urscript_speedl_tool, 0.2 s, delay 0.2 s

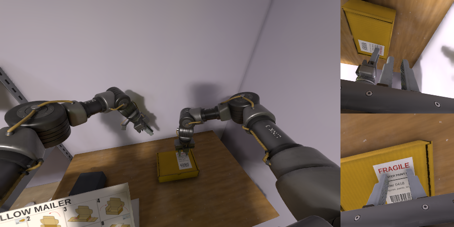R 82 616 444, 0 100 4, 99 0 16, 36. L -113 473 489, 49 87 8, -16 0 99, 15. Base. Camera 1547, 0 57 82, 100 0 0

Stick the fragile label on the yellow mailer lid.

speedl(in_tool([-0.006, 0.000, 0.016, 0.00, 0.00, 0.00]), a=5) # right
rq_move(171) # right
speedl(in_tool([0.000, 0.000, 0.000, 0.00, 0.00, 0.00]), a=5) # left
rq_move(220) # left
set_base([0.000, 0.000, 0.00])
